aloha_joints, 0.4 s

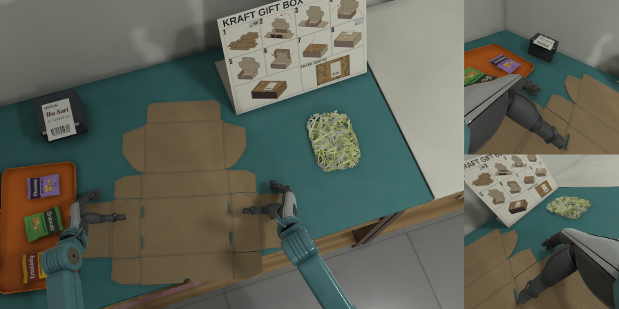R joints 9 13 -13 101 -4 -54 105, 549 -210 48, 60 56 -57, 48 -82 -31, 96, tips 15 -12 123, 21 106 124, 4 106 125. L joints 36 13 -13 62 41 -44 51, 650 180 48, 24 -78 -57, -82 -48 30, 96, tips 15 12 123, 21 -106 124, 4 -106 125. Torso joints 329. Base. Camera 185 -13 1338, 36 -12 -93, -30 -95 0
[0.632, 0.231, -0.227, 1.089, 0.716, -0.770, 0.898, 1.00, 0.015, 0.012, 0.123, 0.021, -0.106, 0.124, 0.004, -0.106, 0.125, 0.159, 0.224, -0.223, 1.767, -0.069, -0.934, 1.834, 1.00, 0.015, -0.012, 0.123, 0.021, 0.106, 0.124, 0.004, 0.106, 0.125, 0.329, 0.000, 0.000, 0.000]

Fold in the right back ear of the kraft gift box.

[0.634, 0.230, -0.231, 1.073, 0.724, -0.758, 0.890, 1.00, 0.015, 0.012, 0.123, 0.021, -0.106, 0.124, 0.004, -0.106, 0.125, 0.156, 0.221, -0.224, 1.754, -0.074, -0.920, 1.836, 1.00, 0.015, -0.012, 0.123, 0.021, 0.106, 0.124, 0.004, 0.106, 0.125, 0.329, 0.000, 0.000, 0.000]
